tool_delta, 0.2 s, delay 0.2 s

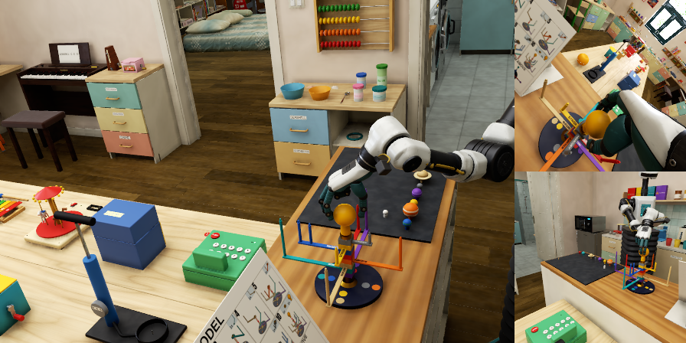R 132 662 988, 0 100 0, -99 0 16, 58, tips 15 10 125, 24 83 126, 6 84 125, -10 42 57, -22 41 53. Base. Camera 894, -6 46 88, 99 13 0

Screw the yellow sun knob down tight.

R500501500500500400501t500500500i500500500m500499500r500498506l501498506 B500500500
